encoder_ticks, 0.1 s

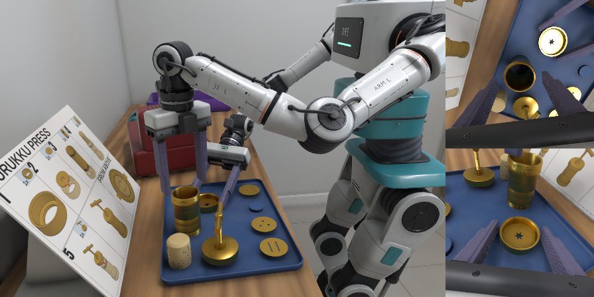R joints 52 6 -81 72 -128 24 1, 533 202 24, 37 77 -53, 90 -43 0, 78. L joints 61 27 -32 69 46 -115 147, 572 299 132, 0 0 -100, -78 -63 0, 80. Torso joints 373. Base. Camera 477 911 461, 1 -92 -38, -100 0 -3
2643,2122,1132,2867,595,2325,2061,78,2739,2352,1688,2833,2568,736,3717,80,373,0,0,2048

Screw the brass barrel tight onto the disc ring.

2643,2122,1132,2868,595,2325,2061,78,2705,2351,1687,2828,2557,772,3711,80,373,0,0,2048
